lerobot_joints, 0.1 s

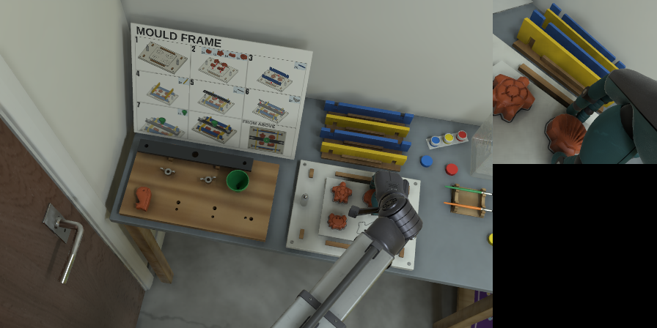R joints 31 78 153 29 -47 -45, 696 -300 25, 4 4 -100, 100 1 4, 46, tips 15 15 122, 23 76 123, 6 76 123, -8 29 65, -18 31 57. Torso joints 672. Base. Camera 165 -93 1318, 40 8 -92, 18 -98 -1
{"j1.pos": 31.5, "j2.pos": 77.6, "j3.pos": 153.5, "j4.pos": 29.1, "j5.pos": -47.5, "j6.pos": -45.2, "grip.pos": 49, "thumb_x.pos": 14.9, "thumb_y.pos": 14.8, "thumb_z.pos": 121.8, "index_x.pos": 23.2, "index_y.pos": 75.6, "index_z.pos": 123.4, "middle_x.pos": 6.4, "middle_y.pos": 75.8, "middle_z.pos": 123.4, "ring_x.pos": -8.3, "ring_y.pos": 28.7, "ring_z.pos": 65.4, "little_x.pos": -17.6, "little_y.pos": 31.4, "little_z.pos": 57.1, "t1.pos": 671.6, "forward.pos": 0.0, "left.pos": 0.0, "turn_left.pos": 0.0}

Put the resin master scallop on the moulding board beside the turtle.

{"j1.pos": 31.5, "j2.pos": 78.2, "j3.pos": 151.3, "j4.pos": 29.2, "j5.pos": -48.2, "j6.pos": -45.5, "grip.pos": 63, "thumb_x.pos": 14.9, "thumb_y.pos": 6.8, "thumb_z.pos": 121.8, "index_x.pos": 23.3, "index_y.pos": 82.6, "index_z.pos": 122.4, "middle_x.pos": 6.4, "middle_y.pos": 82.8, "middle_z.pos": 122.4, "ring_x.pos": -8.3, "ring_y.pos": 29.7, "ring_z.pos": 70.4, "little_x.pos": -17.6, "little_y.pos": 30.4, "little_z.pos": 63.1, "t1.pos": 671.6, "forward.pos": -0.1, "left.pos": 0.0, "turn_left.pos": 0.0}
